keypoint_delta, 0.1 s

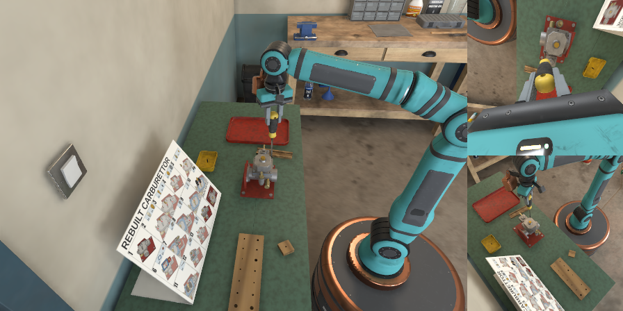R 114 587 841, 0 100 0, -96 0 -28, 31. Camera 871, -3 66 75, 100 4 0

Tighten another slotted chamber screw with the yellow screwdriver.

R500500498493500476511500529
